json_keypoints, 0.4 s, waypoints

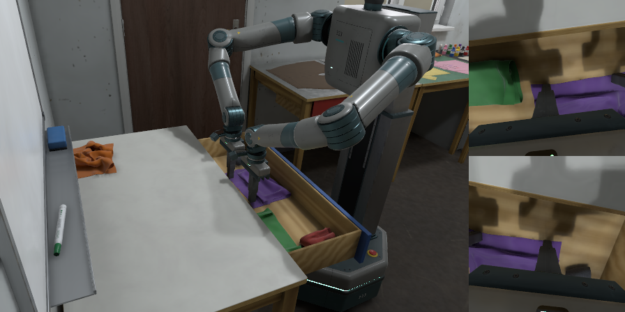R 538 -94 671, 0 0 -100, 2 -100 0, 0. L 532 83 671, 0 0 -100, 1 -100 0, 0. Base. Camera 1106 1020 1469, -40 -77 -49, -90 44 5
{"right": {"points": [537.5, -94.4, 790.6, 537.5, -84.1, 670.6, 537.9, -104.1, 670.6]}, "left": {"points": [532.3, 82.6, 791.3, 532.5, 72.7, 671.3, 532.2, 92.7, 671.3]}, "base": [0.0, 0.0, 0.000]}

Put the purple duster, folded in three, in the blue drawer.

{"right": {"points": [537.9, -94.3, 790.5, 537.7, -83.9, 670.5, 538.0, -104.1, 670.4]}, "left": {"points": [532.7, 82.4, 791.2, 532.7, 72.5, 671.2, 532.4, 92.6, 671.2]}, "base": [0.9, 0.6, 0.000]}
